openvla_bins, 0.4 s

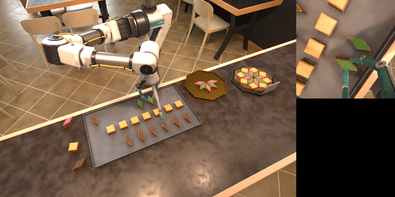R 13 8 903, 3 65 76, -38 -70 61, 103, tips 0 -138 177, 16 9 202, -16 9 202. Base. Camera 721, -4 -64 -77

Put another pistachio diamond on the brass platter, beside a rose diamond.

128 119 117 128 127 127 128 128 128 128 128 128 128 129 128 128 128 128 128
